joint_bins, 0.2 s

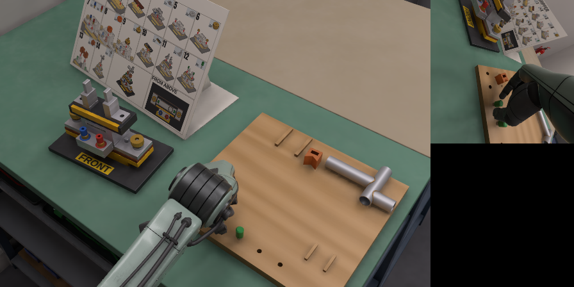R joints 17 -7 111 17 -68 -51, 523 -74 51, 12 -23 -97, 89 46 0, 13, tips 20 34 148, 20 79 150, 8 53 89, -13 48 79. Torso joints 807. Base. Camera 15 -265 819, 64 25 -73, 36 -93 -1

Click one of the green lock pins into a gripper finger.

128 128 128 128 128 128 14 128 132 128 129 123 128 128 128 128 128 128 128 128 128 128 128
